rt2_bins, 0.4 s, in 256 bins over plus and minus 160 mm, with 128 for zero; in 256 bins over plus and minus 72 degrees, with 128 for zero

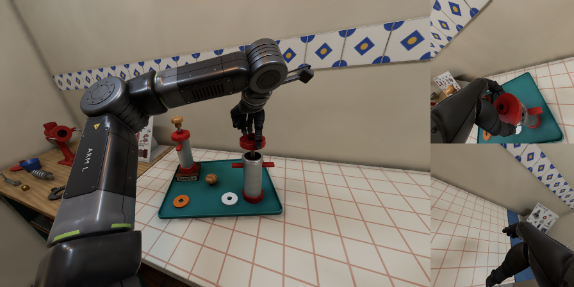R 528 -220 1140, -1 0 -100, 100 0 -1, 96, tips 15 -12 123, 21 106 124, 4 106 125, -13 107 122, -28 104 102. L 498 319 1090, 0 0 -100, -57 -82 0, 68, tips 15 -1 125, 24 -84 125, 6 -84 125, -10 -43 56, -22 -42 51. Head 47 21. Camera 137 68 1303, 58 68 -45, 72 -69 -11

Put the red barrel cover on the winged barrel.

0 128 128 128 128 128 128 0 128 128 128 128 128 128 128 128 128 128 128 128 128 128 128 128 128 120 128 128 128 114 128 128 128 128 128 128 128 128 128 128 128 128 128 128 128 128 128
